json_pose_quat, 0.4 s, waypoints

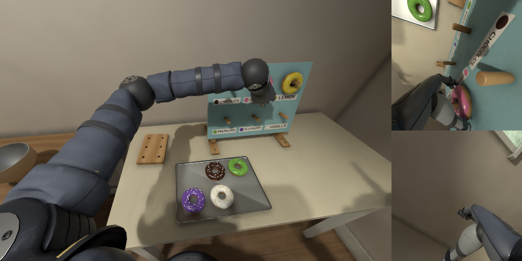R 473 -429 471, 100 2 -1, 2 -100 -3, 96, tips 15 -12 123, 21 106 124, 4 106 125, -13 107 122, -28 104 102. L 709 10 292, 100 -10 -1, 4 31 95, 89, tips 15 5 125, 24 -99 126, 7 -98 125, -9 -41 66, -22 -39 59. Head 24 42. Camera 127 34 532, 68 30 -67, 41 -91 0
{"right": {"position": [0.473, -0.429, 0.471], "rotation": [0.016, -0.712, 0.004, -0.702], "gripper": 0.096, "thumb": [0.015, -0.012, 0.123], "index": [0.021, 0.106, 0.124], "middle": [0.004, 0.106, 0.125], "ring": [-0.013, 0.107, 0.122], "little": [-0.028, 0.104, 0.102]}, "left": {"position": [0.709, 0.010, 0.292], "rotation": [0.589, 0.445, 0.556, 0.383], "gripper": 0.089, "thumb": [0.015, 0.005, 0.125], "index": [0.024, -0.099, 0.126], "middle": [0.007, -0.098, 0.125], "ring": [-0.009, -0.041, 0.066], "little": [-0.022, -0.039, 0.059]}, "head": [0.419, 0.735]}

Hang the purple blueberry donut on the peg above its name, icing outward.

{"left": {"position": [0.685, -0.003, 0.298], "rotation": [0.590, 0.445, 0.555, 0.382], "gripper": 0.092, "thumb": [0.015, 0.007, 0.125], "index": [0.024, -0.101, 0.126], "middle": [0.007, -0.101, 0.125], "ring": [-0.010, -0.041, 0.066], "little": [-0.021, -0.040, 0.059]}, "head": [0.416, 0.735]}
